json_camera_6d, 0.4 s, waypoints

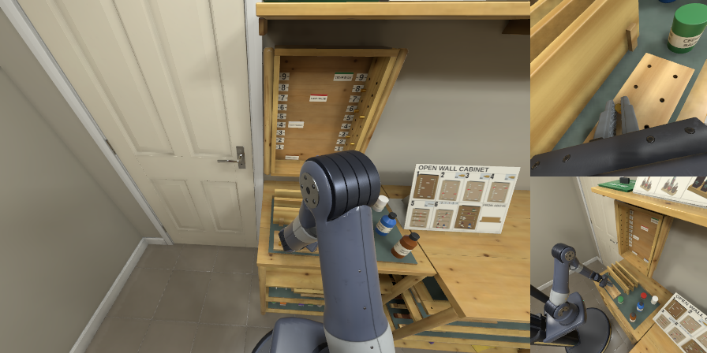R 201 248 744, 53 22 82, 67 48 -56, 11. Base. Camera 1563, 0 -76 -65
{"arm": {"position": [0.201, 0.248, 0.744], "rotation": [0.517, -0.850, -0.103, 0.674, 0.478, -0.563], "gripper": 0.011}, "base": [0.000, 0.000, 0.000]}

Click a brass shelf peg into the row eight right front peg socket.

{"arm": {"position": [0.216, 0.132, 0.675], "rotation": [0.222, -0.973, -0.068, 0.683, 0.205, -0.701], "gripper": 0.000}, "base": [0.000, 0.000, 0.000]}
